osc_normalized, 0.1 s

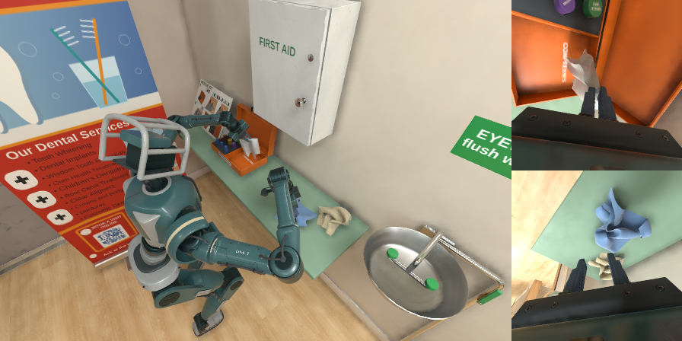R 453 -279 149, 30 -17 -94, 50 87 0, 39. L 571 229 162, 57 0 -82, 82 0 57, 8. Base. Camera -4 -684 935, 41 60 -69, 81 -59 -4

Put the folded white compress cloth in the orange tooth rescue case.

[0.000, 0.000, 0.000, 0.000, 0.000, 0.000, 0.29, 0.000, 0.000, -0.020, 0.000, -0.007, 0.000, 0.93, 0.000, 0.000, 0.000]
